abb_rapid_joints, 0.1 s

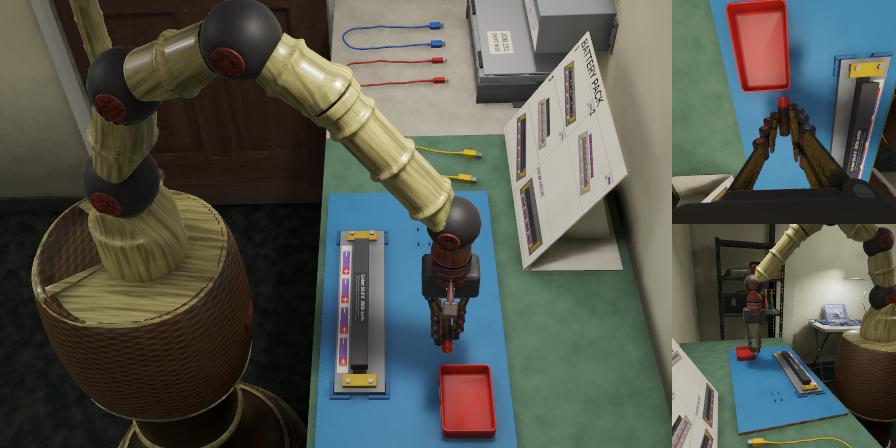R joints 11 17 34 89 1 40 -104, 589 -103 93, 0 1 -100, -100 -4 0, 17. Torso joints 267. Camera 557 -970 1320, -11 67 -74, 99 10 -6
MoveAbsJ [10.8,17.3,33.6,88.8,0.6,40.3,-103.6], vmax, fine, tool0;
g_MoveTo 17.1;
Set_torso [267.2];

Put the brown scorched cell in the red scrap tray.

MoveAbsJ [14.7,20.4,32.2,85.1,0.4,42.4,-107.8], vmax, fine, tool0;
g_MoveTo 0.0;
